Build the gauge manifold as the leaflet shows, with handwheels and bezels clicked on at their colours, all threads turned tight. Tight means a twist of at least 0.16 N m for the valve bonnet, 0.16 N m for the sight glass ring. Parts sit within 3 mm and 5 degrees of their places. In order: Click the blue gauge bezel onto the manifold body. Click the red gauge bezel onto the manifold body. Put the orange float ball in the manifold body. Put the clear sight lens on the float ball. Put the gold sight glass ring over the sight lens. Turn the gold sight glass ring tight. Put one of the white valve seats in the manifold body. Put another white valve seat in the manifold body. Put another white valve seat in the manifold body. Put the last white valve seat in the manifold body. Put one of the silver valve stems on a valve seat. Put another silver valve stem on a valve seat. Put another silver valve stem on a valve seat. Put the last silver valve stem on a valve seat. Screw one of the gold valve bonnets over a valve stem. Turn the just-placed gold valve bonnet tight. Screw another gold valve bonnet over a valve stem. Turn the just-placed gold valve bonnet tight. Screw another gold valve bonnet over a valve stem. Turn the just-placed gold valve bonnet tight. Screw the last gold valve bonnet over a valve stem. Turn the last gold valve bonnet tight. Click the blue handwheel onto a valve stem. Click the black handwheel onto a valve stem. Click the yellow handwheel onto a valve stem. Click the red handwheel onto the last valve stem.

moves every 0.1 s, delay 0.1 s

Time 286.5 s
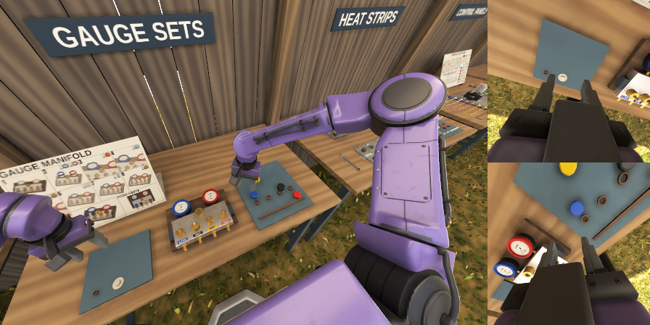C546 R504633347500600499598500482046e571537318 L391627287500600500583500556050e368562207

R521528520501478500500
R515533515501478500500e509525511
R511536511501479500500e504525511
R506534506500482500500e500523511
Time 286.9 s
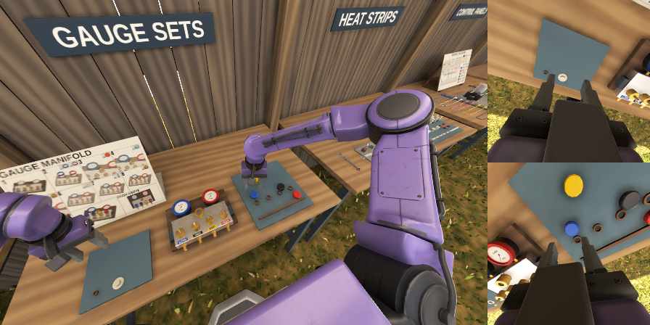C546 R510644353500600500600500509046e575545322 L391628287500600500583500556050e368562207

R503530503500485500500e498518508
R501520501500490500500e498512506
R501513500
R500506500
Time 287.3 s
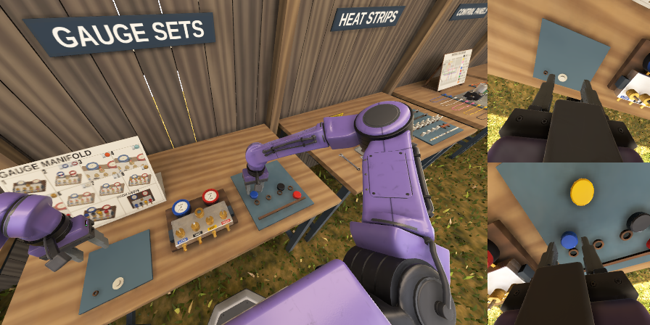C546 R511653353500600499597500523046e574551324 L391628287500600500583500556050e369562207

hold
R500502500
hold
hold
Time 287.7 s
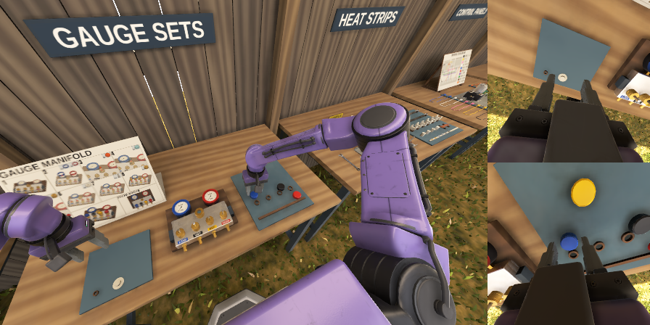C546 R511654353500600500597500523046e574551324 L391628287500600500583500556050e368562207

hold
R500502498500494500500
R500504497500488500500
R500507497500484500500
R500508498500485500500
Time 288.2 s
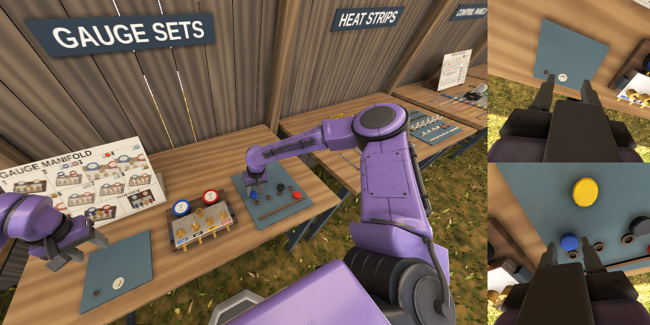C546 R511655353500600500595500531046e574552325 L391628287500600500583500556050e368562207

R501511499500490500500
R501513499
R500510500e499507502
R500506500
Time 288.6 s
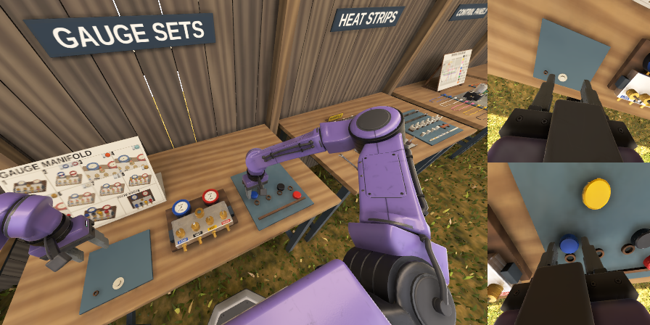C546 R511658352500600500591500542046e573554326 L391628287500600500583500556050e368562207

hold
hold
hold
R500500500500500500460
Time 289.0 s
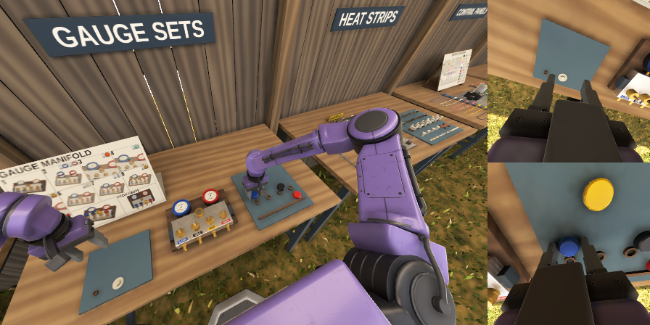C546 R511659352500600500591500542046e573555326 L391627287500600500583500556050e368562207

R500500500500500500460
R500500500500500500465
hold
R500498500
R499489500
R498476499
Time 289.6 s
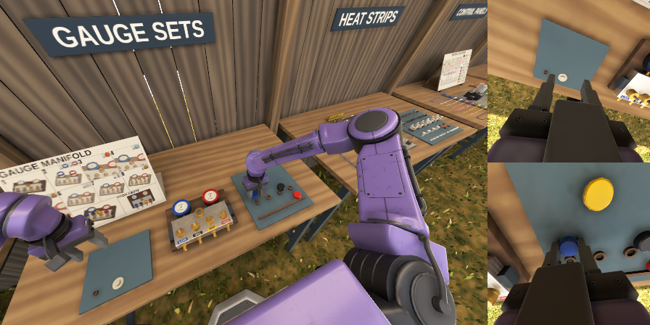C546 R511659352500600500591500542035e574554326 L391627287500600500583500556050e368562207

R494459496e508481491
R489448491e507476489
R478445484e498474490
R468451478e486473492
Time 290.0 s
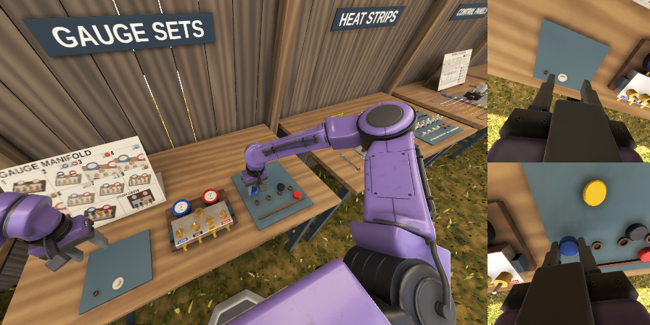C546 R508645351500600500591500542035e576547322 L391628287500600500583500556050e368562207

R458461471e473475495
R452472467e465478497
R448483464500500500500e458483499
R446491463e454488500
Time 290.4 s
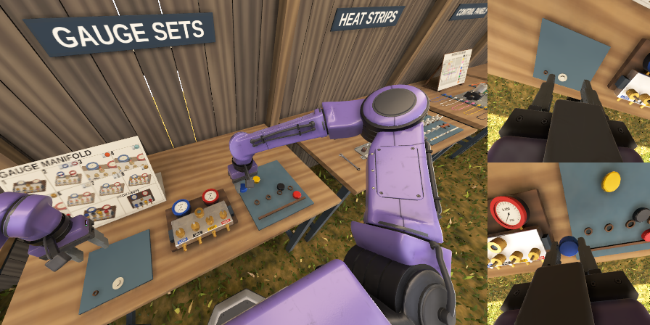C546 R494631341500600500591500542035e564538321 L392627287500600500583500556050e369562207

R446497462e451492499
R445499462e449495497
R445500462e448497494
R445501462e448499491
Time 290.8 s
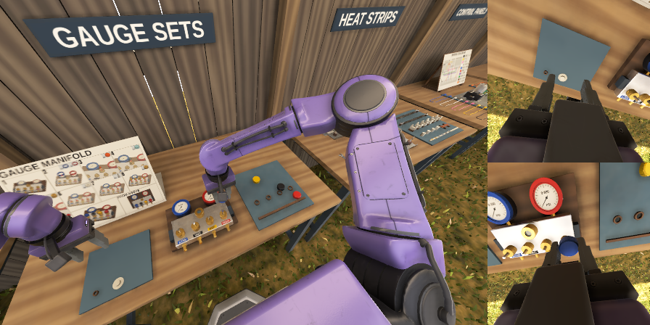C546 R475630328501600500591499542035e546536320 L391628287500600500583501556050e368562207

R445502462e448502489
R446503463e449505487
R449505465e451508486
R454508469e456511486
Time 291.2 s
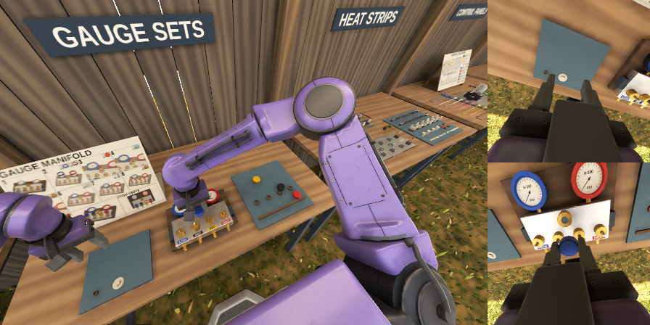C546 R456631315501600500591499542035e528537316 L392628287500600500583500556050e369562207

R465513476
R475515483
R487514492
R495510498
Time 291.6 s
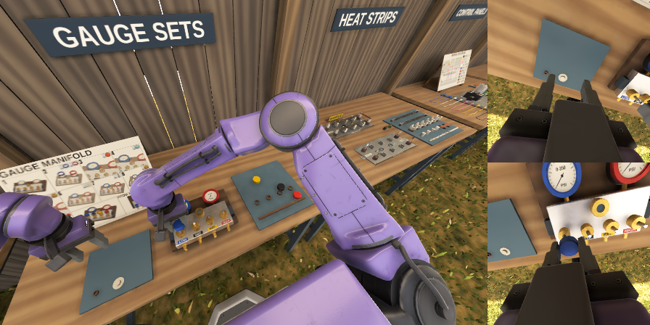C546 R444635306501600500591500542035e517541312 L392628287500600500583500556050e369562207

R500506501
hold
R500502500
hold
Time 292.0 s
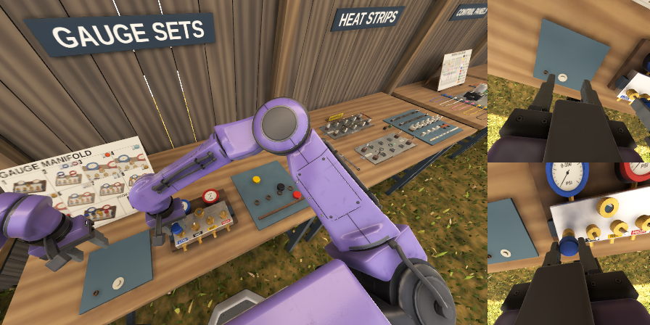C546 R443637306500600500591500542035e516542312 L391628287500600500583500556050e368562207

hold
hold
R501501500
R501502500
R501505500
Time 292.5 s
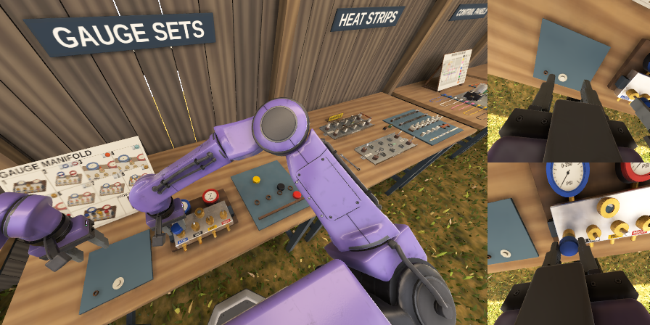C546 R443638306500600500591500542035e516542312 L391628287500600500583500556050e368562207

R500506500
hold
hold
hold
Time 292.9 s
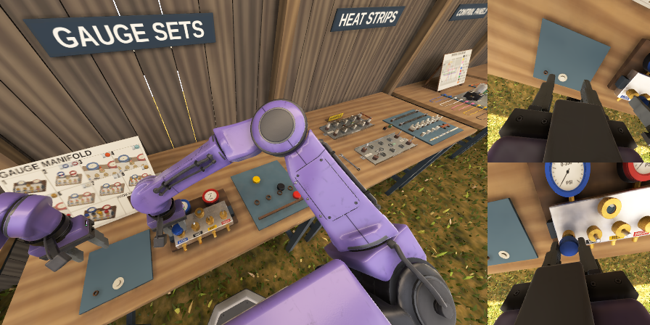C546 R443639306500600500591500542035e516543312 L392628287500600500583500556050e369562207

R501504500
R501508500
R501512500
R500511500
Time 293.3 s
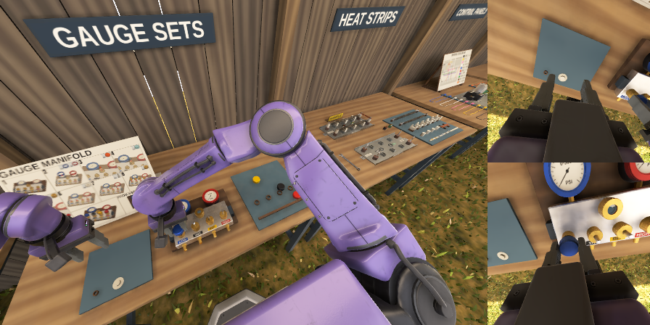C546 R443641306500600500591500542035e515543312 L391628287500600500583500556050e368562207

R500513500
R500515500
Re498509503
hold
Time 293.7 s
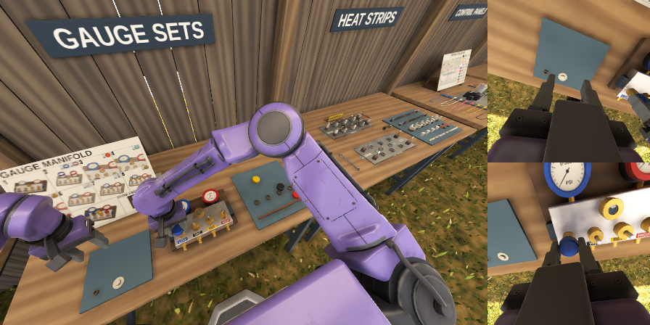C546 R442642307499600501591500541036e514544313 L391628287500600500583500556050e368562208

hold
hold
R501506500
R501502500
R501499500
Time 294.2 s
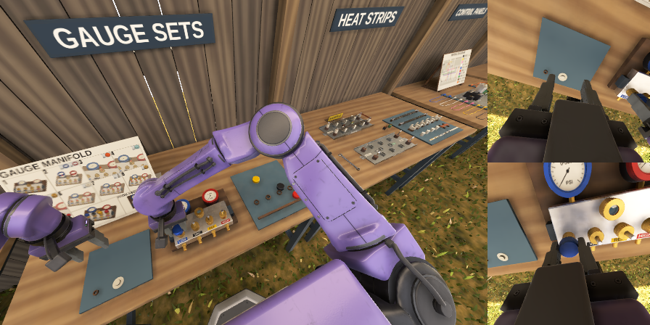C546 R442642307499600501591500542035e515544313 L391627287500600500583500556050e368562208

R501497500
hold
R500497500
hold
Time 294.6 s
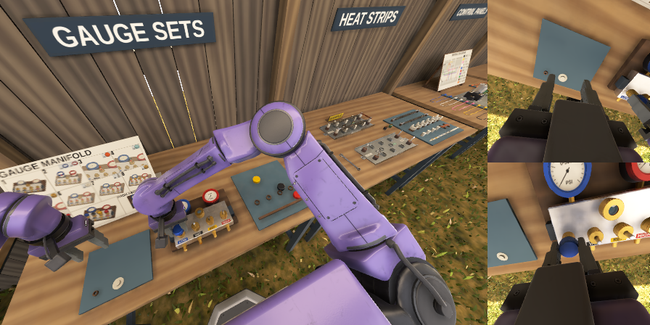C546 R443641306500600500591500542035e515544312 L392627287500600500583500556050e369562207

hold
R500497500500500500511
hold
hold
hold
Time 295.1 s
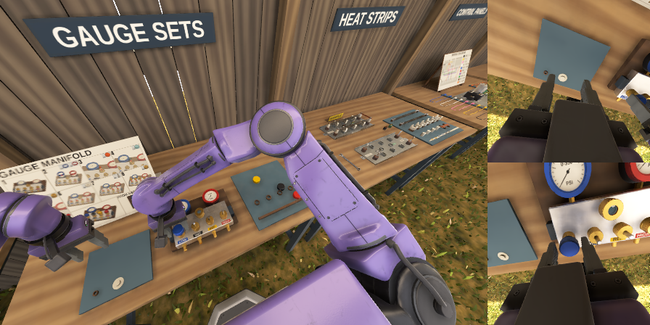C546 R443641306500600500591500542046e515544313 L391627287500600500583500556050e368562207

R501499500
R502490501
R506480503
R520476511e525485507
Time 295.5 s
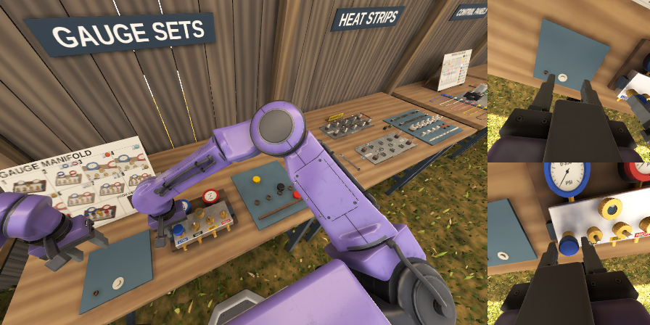C546 R443639306500600500591500542046e517542312 L392628287500600500583500556050e369562207

R536479520e539484512
R550485528e549486516
R555491532e553488515
R557495533e554492513
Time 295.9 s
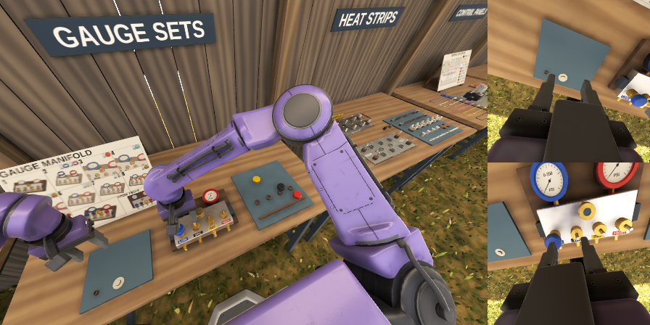C546 R456632313500600500591500542046e532536317 L392627287500600500583500556050e369562207

R556498532e554495511
R556500532e554499508
R556500532e554501506
R557501533e554504503
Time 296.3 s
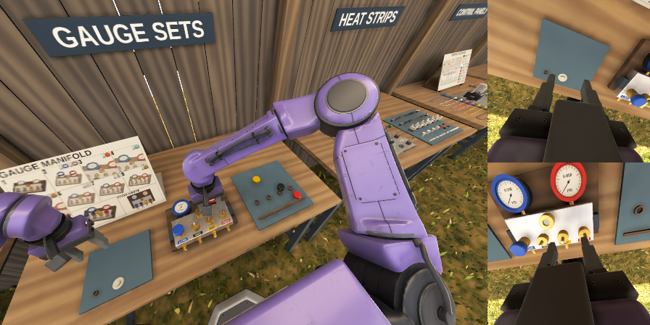C546 R475631324499600500591501542046e551536320 L392628287500600500583500556050e369562207

R558501532e554505500
R558501532e553508497
R557501532e552510494
R556500533e550512492
